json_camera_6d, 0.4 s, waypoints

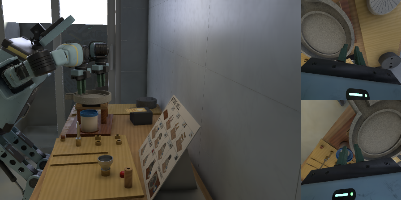R -365 -45 1581, -4 97 25, 39 -21 90, 22. L -290 -91 1754, -2 97 25, 41 -22 88, 22. Base. Camera 1358, 3 -97 -24
{"right": {"position": [-0.365, -0.045, 1.581], "rotation": [-0.920, -0.128, 0.371, 0.391, -0.213, 0.895], "gripper": 0.022}, "left": {"position": [-0.290, -0.091, 1.754], "rotation": [-0.911, -0.122, 0.394, 0.412, -0.220, 0.884], "gripper": 0.022}, "base": [0.000, 0.000, 0.000]}

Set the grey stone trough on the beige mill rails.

{"right": {"position": [-0.365, -0.012, 1.590], "rotation": [-0.920, -0.125, 0.372, 0.390, -0.199, 0.899], "gripper": 0.022}, "left": {"position": [-0.287, -0.054, 1.767], "rotation": [-0.912, -0.114, 0.393, 0.409, -0.218, 0.886], "gripper": 0.022}, "base": [0.000, 0.000, 0.000]}
